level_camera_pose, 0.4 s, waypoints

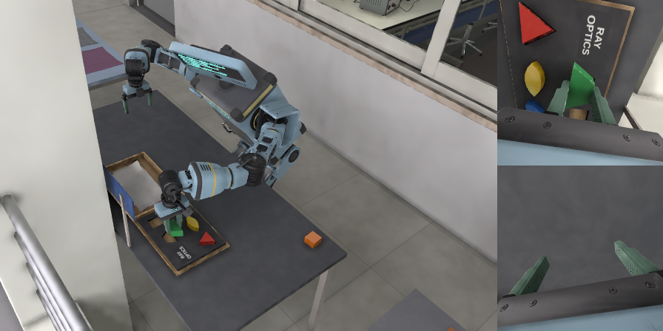R -442 1230 1850, 0 100 -1, 78 0 62, 110. L -194 1263 1142, 1 100 -1, -82 0 -57, 35. Base. Camera 2153, 4 64 76, 100 -6 0
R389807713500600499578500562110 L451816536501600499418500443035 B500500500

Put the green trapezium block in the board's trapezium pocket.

R390808713500600499578500562110 L447816537501600499422500438023
